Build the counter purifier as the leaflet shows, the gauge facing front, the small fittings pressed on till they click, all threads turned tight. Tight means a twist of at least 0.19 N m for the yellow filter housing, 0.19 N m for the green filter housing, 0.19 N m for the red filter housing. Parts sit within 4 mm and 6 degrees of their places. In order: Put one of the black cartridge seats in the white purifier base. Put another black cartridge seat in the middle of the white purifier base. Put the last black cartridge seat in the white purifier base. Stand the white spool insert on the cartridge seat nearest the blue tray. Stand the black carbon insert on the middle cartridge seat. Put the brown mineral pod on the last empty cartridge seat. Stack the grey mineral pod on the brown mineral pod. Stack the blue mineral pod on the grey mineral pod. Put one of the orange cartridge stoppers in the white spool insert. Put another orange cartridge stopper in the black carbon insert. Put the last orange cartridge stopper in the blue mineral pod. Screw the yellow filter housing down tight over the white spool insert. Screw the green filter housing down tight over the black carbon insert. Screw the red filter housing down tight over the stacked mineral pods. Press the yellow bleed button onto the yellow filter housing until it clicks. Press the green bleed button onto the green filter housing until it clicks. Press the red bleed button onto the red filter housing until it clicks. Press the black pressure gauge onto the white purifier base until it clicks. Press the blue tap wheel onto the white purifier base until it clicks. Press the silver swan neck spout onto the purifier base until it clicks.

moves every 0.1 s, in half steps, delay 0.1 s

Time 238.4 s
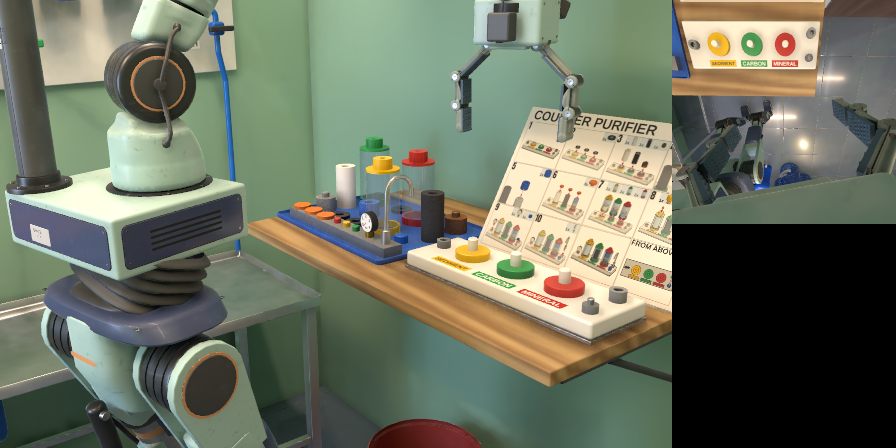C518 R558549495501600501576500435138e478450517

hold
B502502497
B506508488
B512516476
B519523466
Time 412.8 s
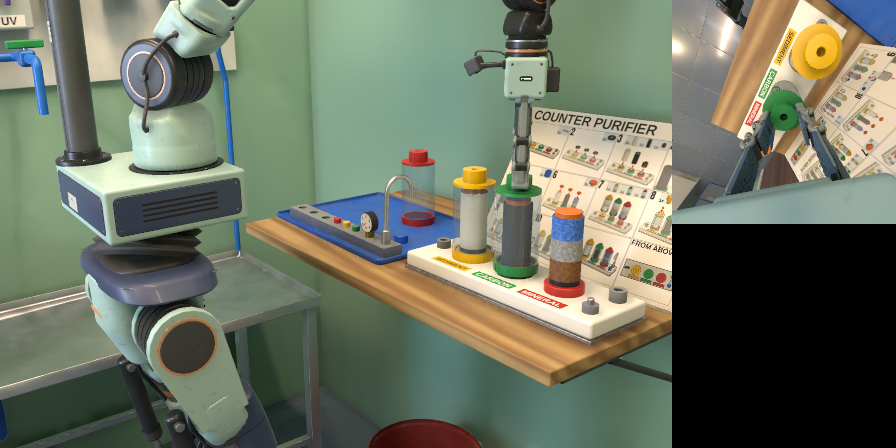C518 R571570533500600500532500595038e494465511

R498500502498610500500
R498500502498612500500
R498500502498612502500
R498500502498610502500
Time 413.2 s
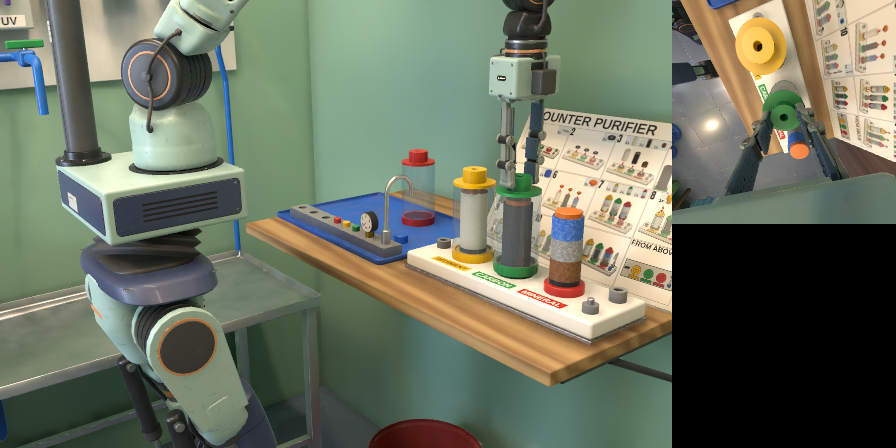C518 R571570533500600501591499542038e494462517

R498500502498612502500
R498500502498610502500
R498500502498608502500
R500500502498610502500e502498524
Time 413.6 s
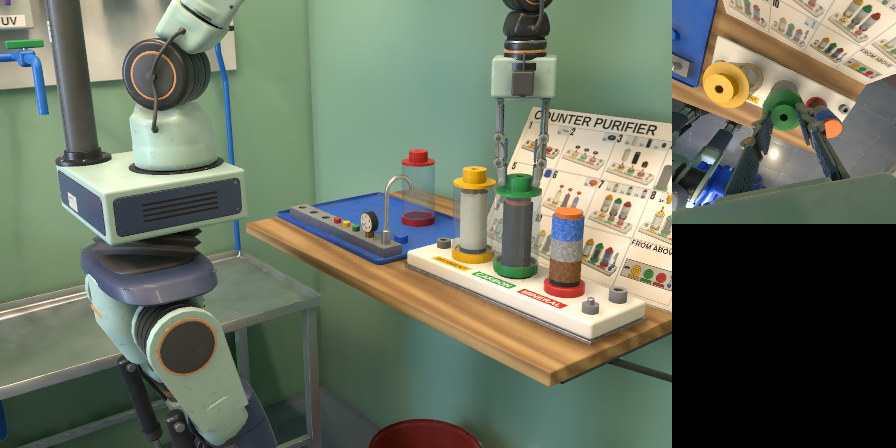C518 R571570533501600501592500462038e493461524

R500500502500610502500
R500500502500610500500
R500500502500608500500
R500500502500610500500
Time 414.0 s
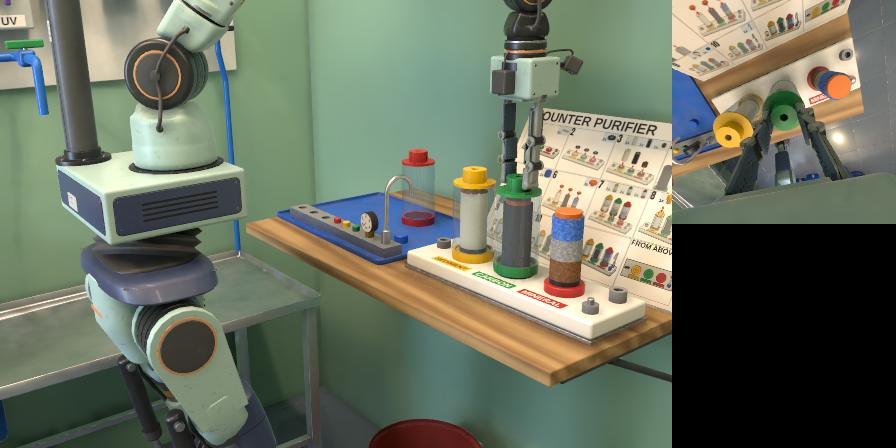C518 R571571533500600500536500407038e493460529

R500500500500612500500
R500500500498610500500
R500500500498610500500
R500500500498610500500
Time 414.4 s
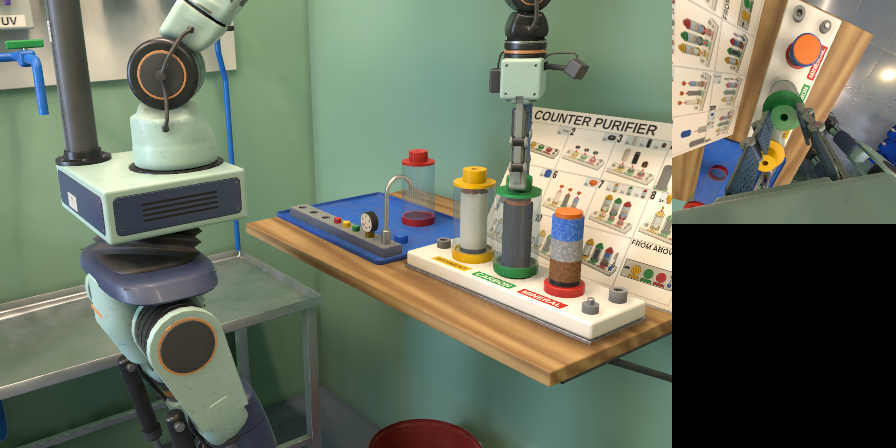C518 R571571533500600501455501411038e494460536

R500500500498608500500
R500500500498608500500
R500500500498608500500
R500500500496608500500
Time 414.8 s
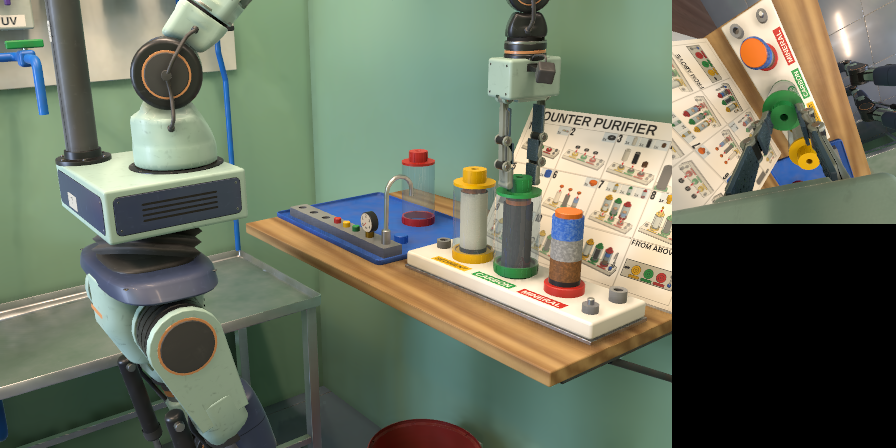C518 R571571533501600501404501471038e494461542

R498500500496610500500
R498500500498610500500
R498500500500612500500
R498500500498608500500
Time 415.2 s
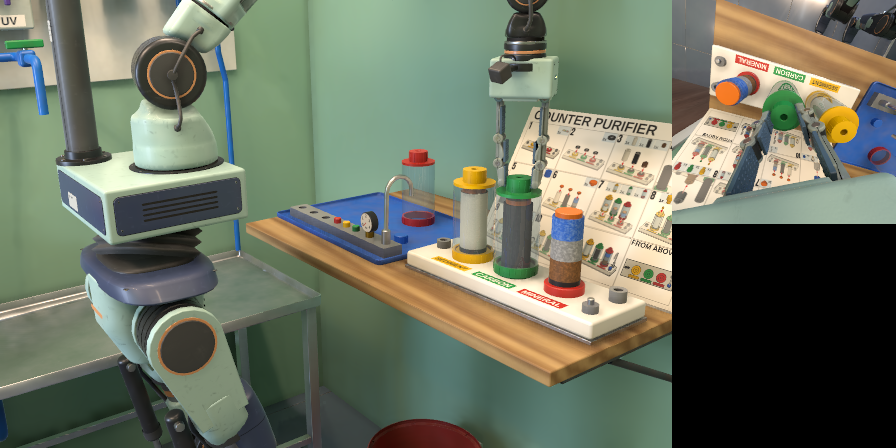C518 R571571533500600500413500550038e494462549

R498500500498612500500e504512526
R498500500498608500500
R498498500498594500500
R498498500498572500500
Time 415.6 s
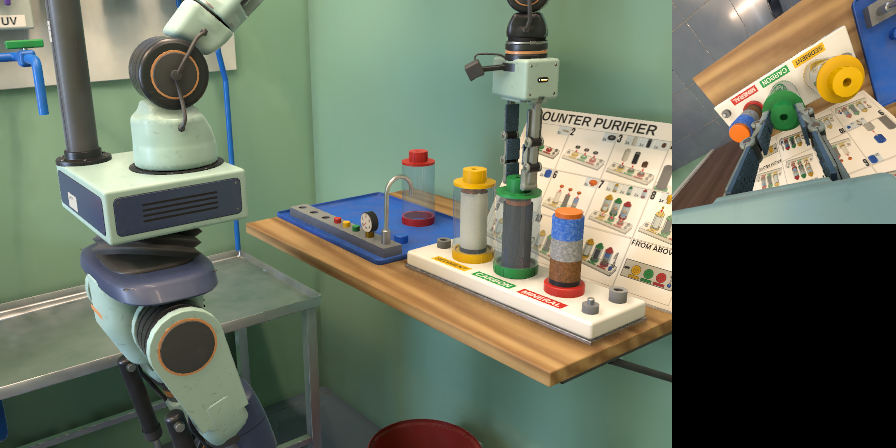C518 R571571533500600500476500597038e495465555

R498498500498544500500
R498498500498516500500
hold
hold
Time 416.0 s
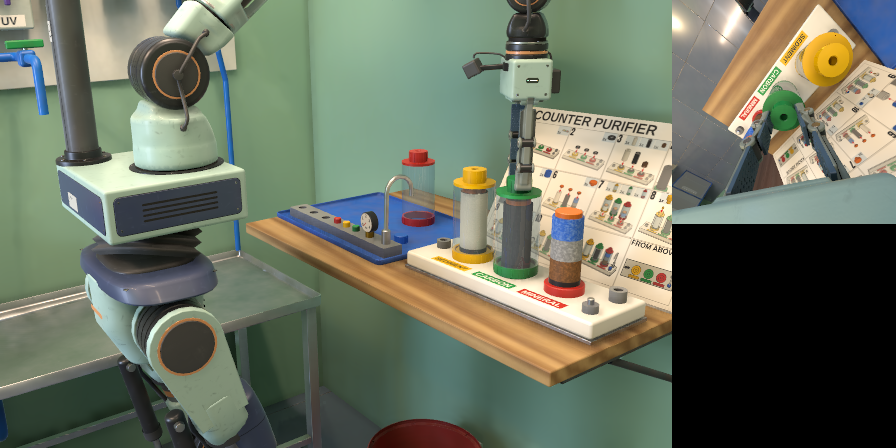C518 R571571533500600500503500600038e495466558

R498498500498498500512
hold
hold
hold
R500502498500494500500
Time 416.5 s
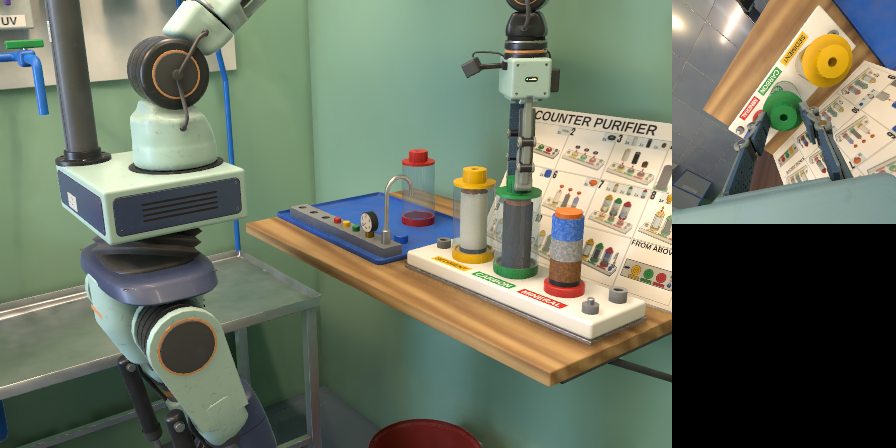C518 R571571533500600500503500600051e495466558

R500500500500472500500
R500500500500446500500
R500500500500418500500
R500502498500400502500
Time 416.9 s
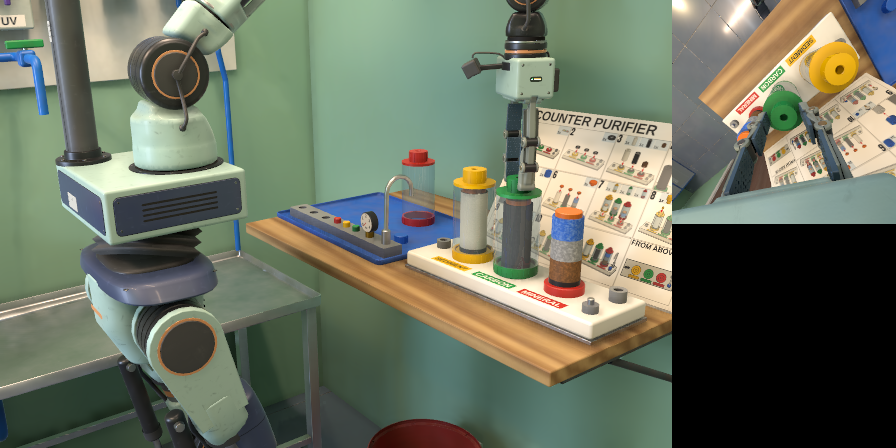C518 R571571533500600500482500598051e495465556

R500500500502394502500
R500500500502392500500
R500500500502390500500
R500498500500390500500
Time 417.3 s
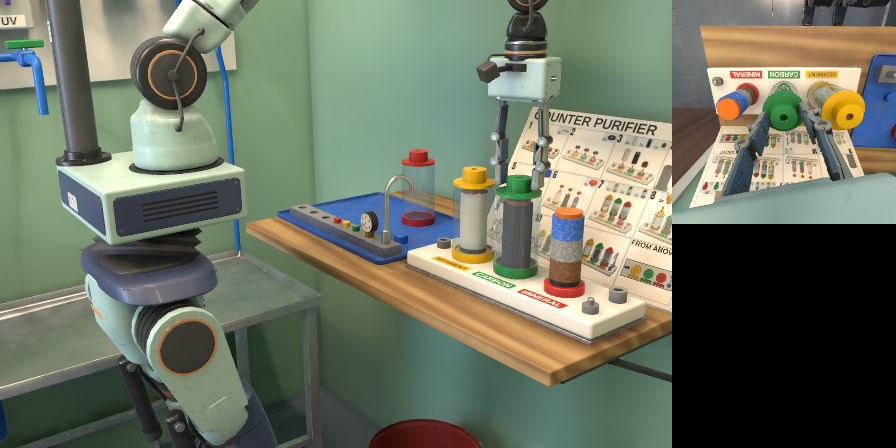C518 R571571533500600500418500557051e494463550

R502500500500390500500
R500500500500390502500
R500500500502392502500
R500500500502392502500
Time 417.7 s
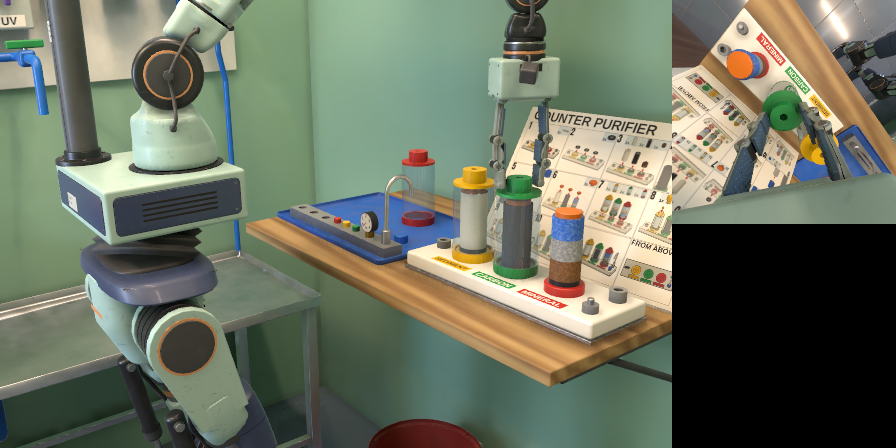C518 R571571533500600499402500479051e494461544

R500500500502390500500
R500500502502390500500
R500500500500390500500
R500500500500392500500
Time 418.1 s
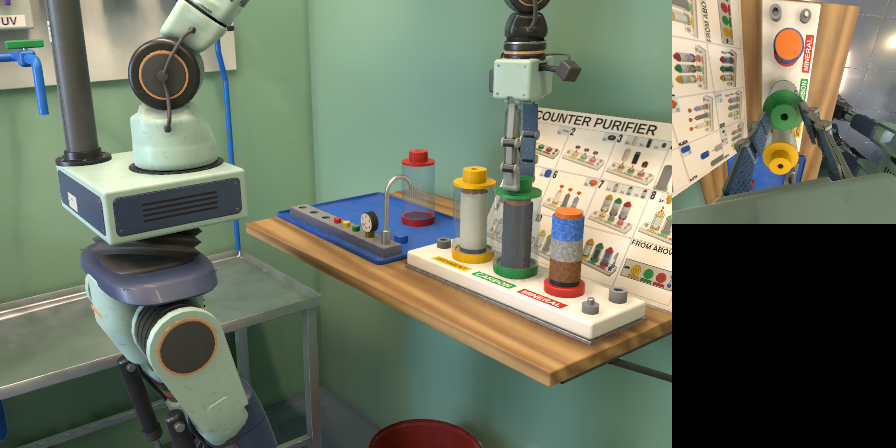C518 R571571533501600500449500414051e494460537

R500500500502392502500
R500500500502390502500
R500500500500392500500
R500500500500390500500
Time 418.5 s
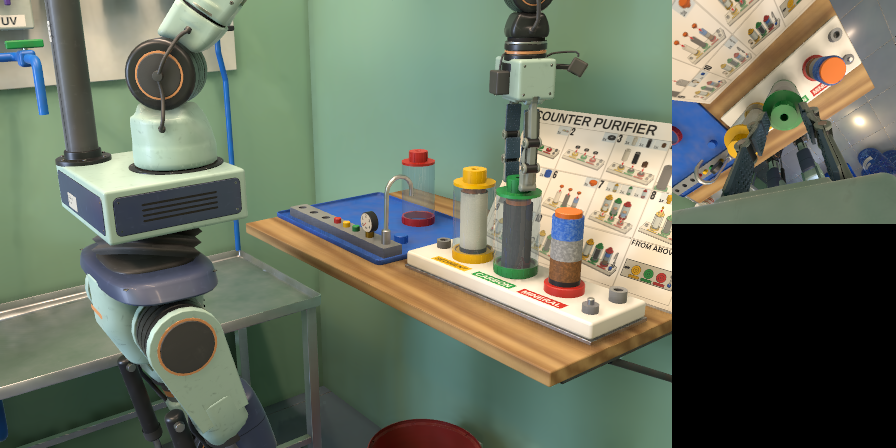C518 R571571533500600501527501404051e494460531

R500500500502390500500
R500502500502392502500
R498502500500390500500
R500500502500388500500e501506464
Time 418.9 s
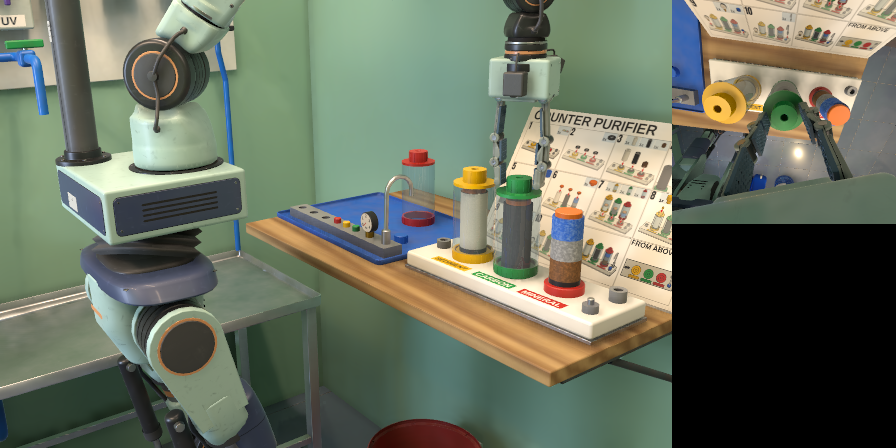C518 R571571533500600501589500454051e494461525

R500498500500390500500
R502500498502392500500
R500502502502392502500
R500500502500390500500
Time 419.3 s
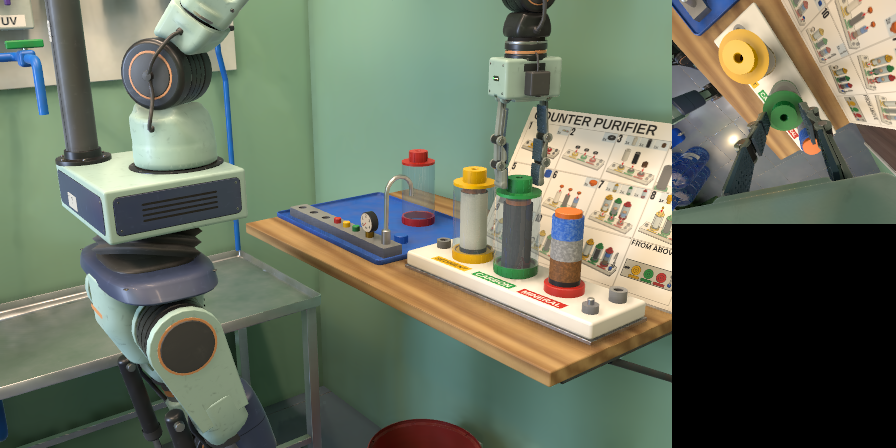C518 R571571533500600500594500534051e494462518

R500500500500392500500
R498500500502390500500
R500502500502390500500
R500500500500396500500
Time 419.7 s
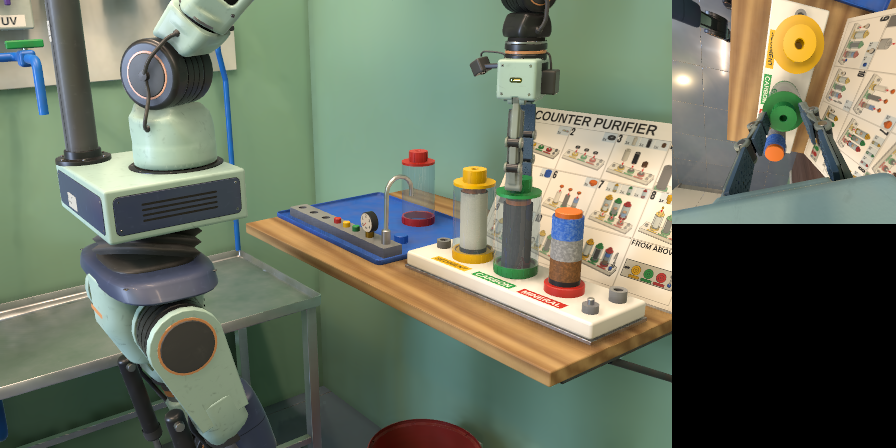C518 R571571533500600500540500592051e495465512

R500500500500418500500
R500500500500442500500e502514474
R500500498500470500500
R500500500
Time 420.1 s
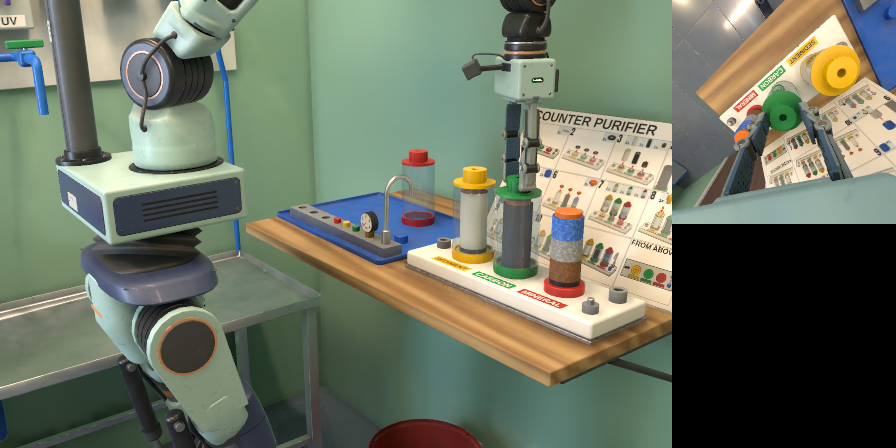C518 R571571533500600499479501598051e495467506

hold
R500500502500502500460
R500500500500502500460
R500500500500500500460
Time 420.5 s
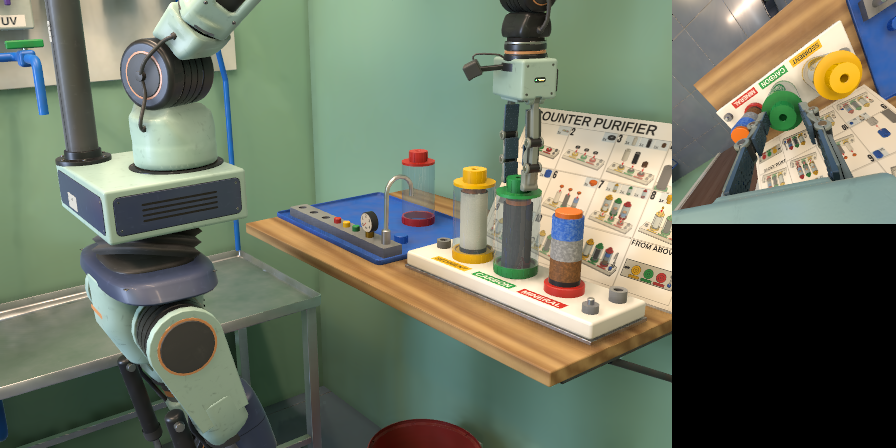C518 R571571533500600499475501597050e495468505

R500500500500500500460
R500500502500500500490
R500500502500500500490
R500500502500500500490
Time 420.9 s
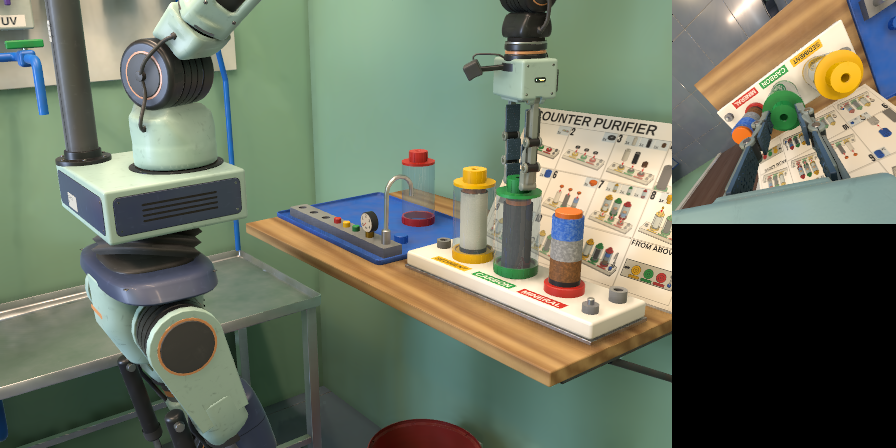C518 R571571533500600499475501597039e495468506

R500500502500516500500
R500500502500540500500
R498500502500568500500
R498500502500590500500
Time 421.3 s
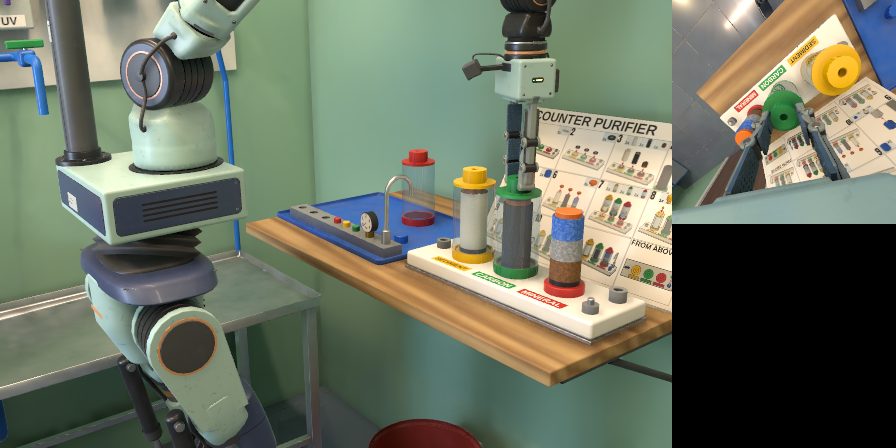C518 R571571533500600499488501599039e495467507

R498500502500600500500
R498500502500604500500
R498500502500606500500
R498500502500608500500
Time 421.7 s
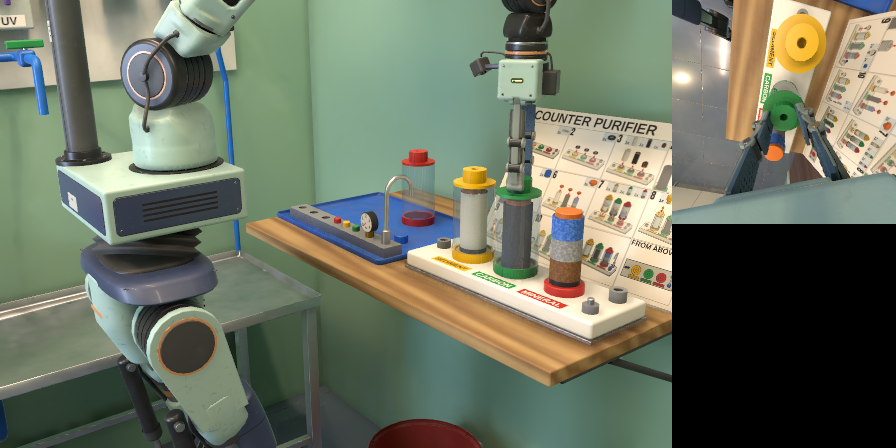C518 R571571533500600500555500583039e495465512

R498500502500606500500
R498500502498604500500
R498500502498604500500
R498500502498606500500
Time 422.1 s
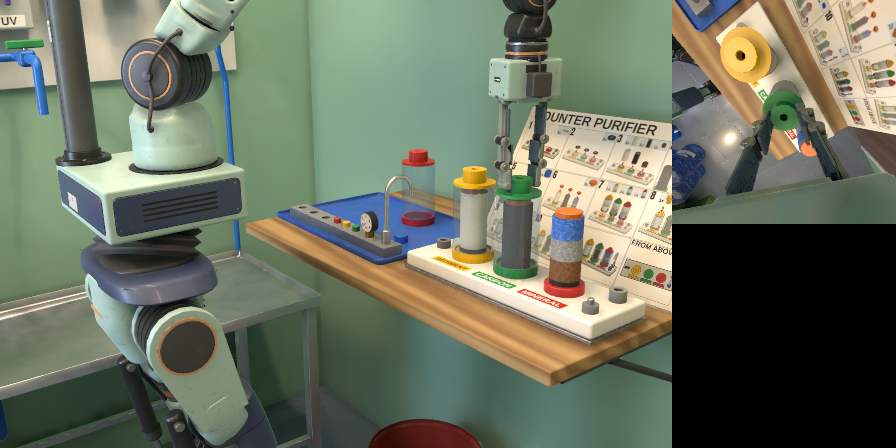C518 R571571533500600501598500519039e494462519

R498500502500606500500
R498500502498606500500
R498500502498606500500e500496522
R498500502498606500500
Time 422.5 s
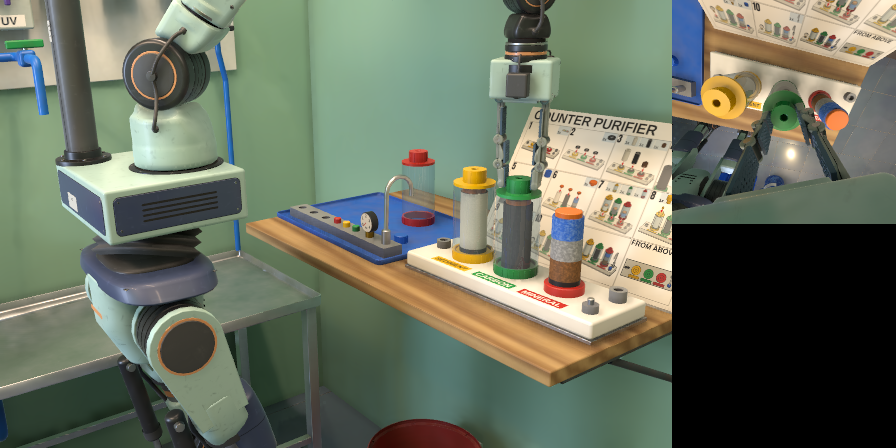C518 R571571533500600501583500444039e494461525

R498500502498604500500
R498500502498606500500
R498500502498604500500
R498500502498604500500
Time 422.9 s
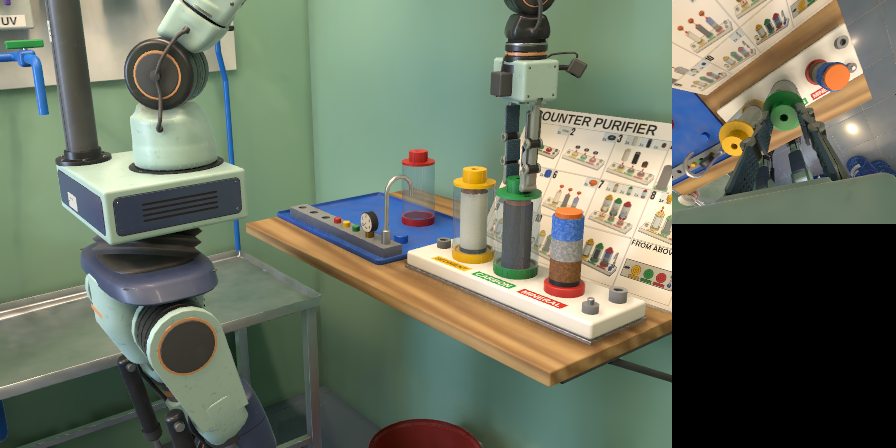C518 R571571533500600501519501402039e494460530

R498500500498604500500
R500500500496604500500
R500500500496606500500
R500500500496606500500
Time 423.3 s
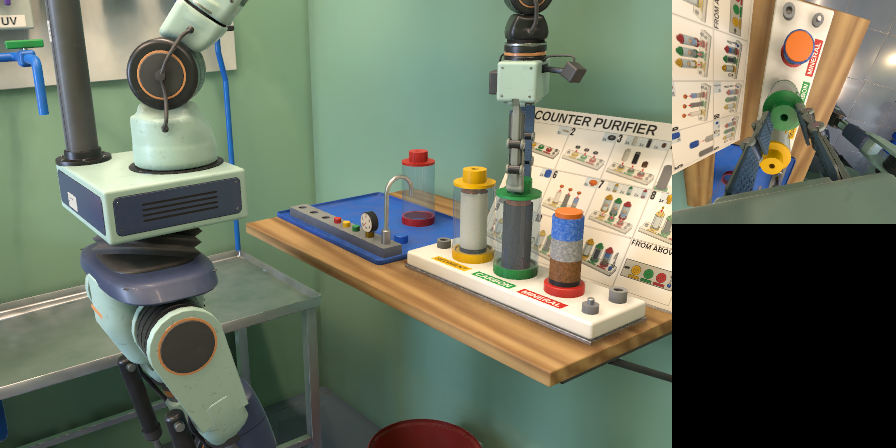C518 R571571533501600501445501417039e494460536

R500500500498604502500
R500500500498604502500
R498500500498604502500
R498500500498604502500
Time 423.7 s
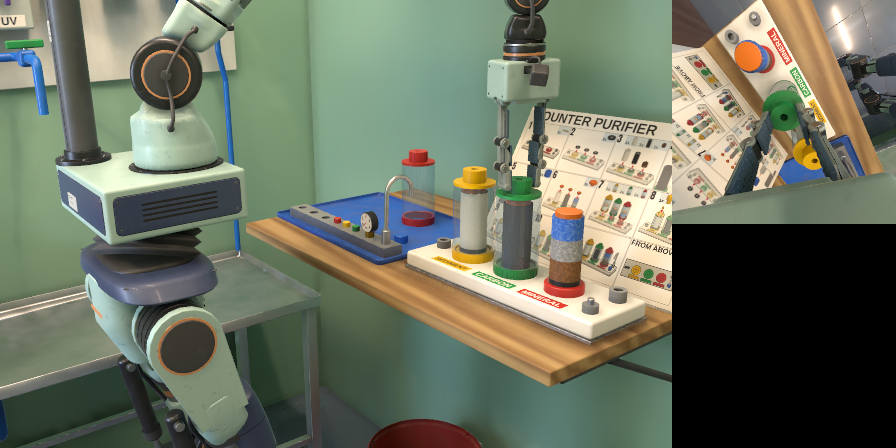C518 R571572533501600501402501481039e494461543

R498500500498606502500
R498500500498606502500
R498500500498594502500
R498500500500582500500
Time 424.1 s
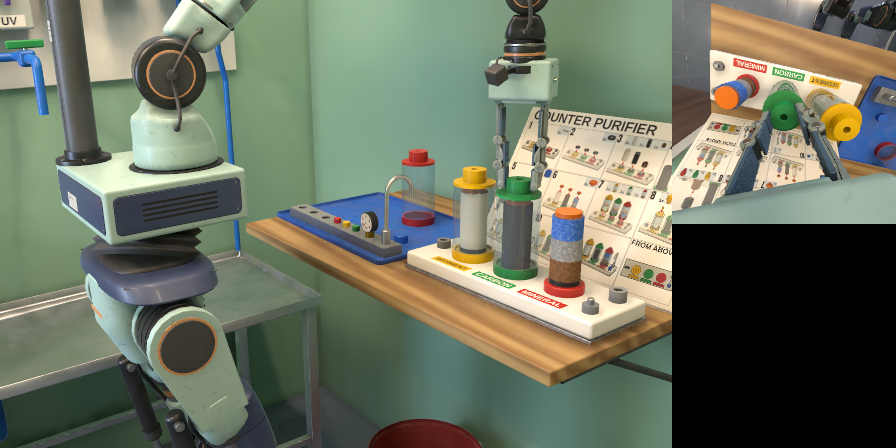C518 R571572533501600500417501556039e494463550

R498500500500566500500
R498500500500554500500e501504508
R500500500500542500500
R500500500500534500500
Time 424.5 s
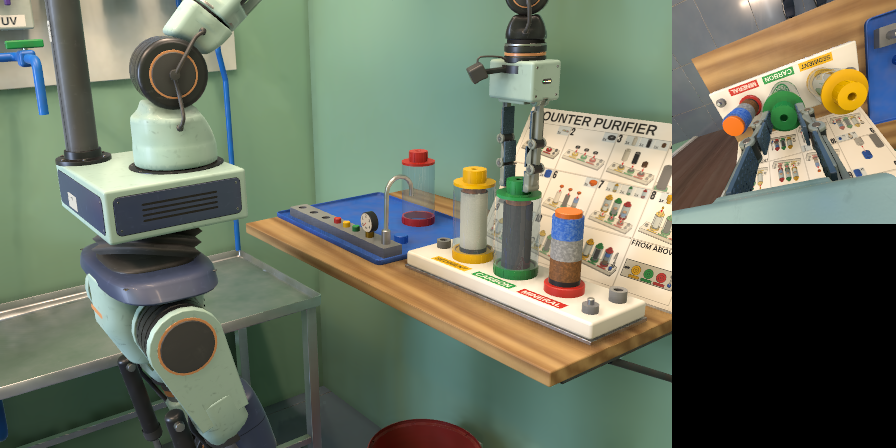C518 R571572533500600500453500588040e495464553

R500500500500522500500
hold
hold
R500500500500502500512
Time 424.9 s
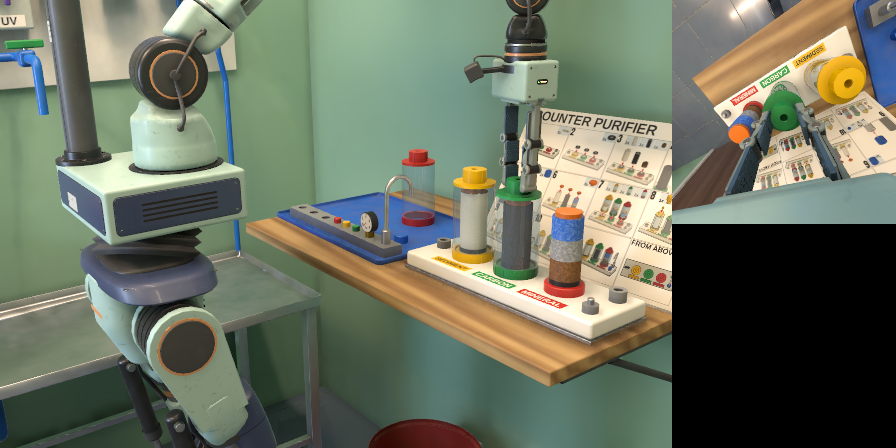C518 R571572533500600500467500595039e495465554

hold
hold
hold
R500494500
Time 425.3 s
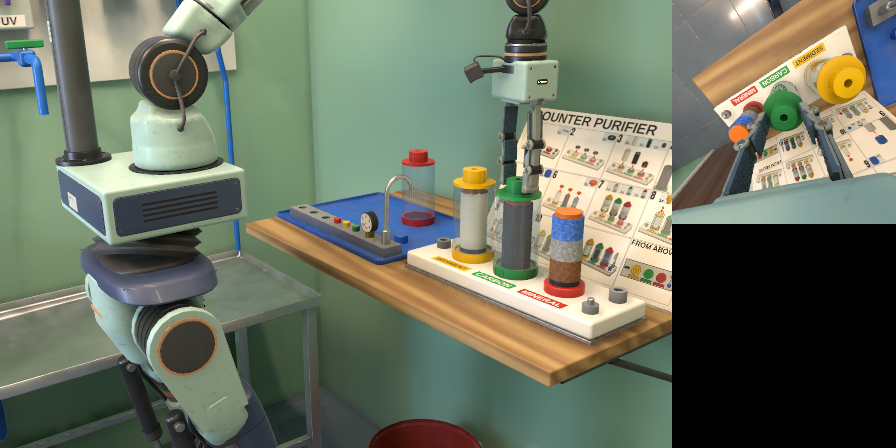C518 R571572533500600500468500595051e495465554

R500480500
R498460506500494500500
R494440523500480500500
R487430541500462500500
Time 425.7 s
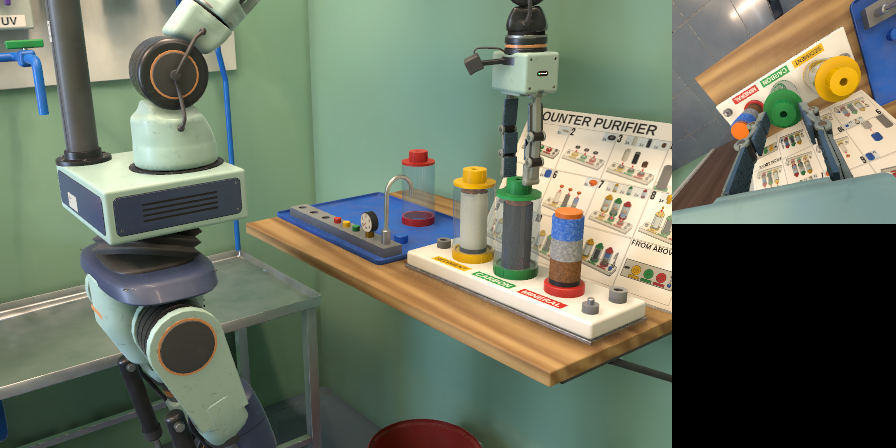C518 R571567534500600500467500594051e493463554

R481434568500440500500
R477444586500422502505
R474462598500412502500
R472474601500408500500
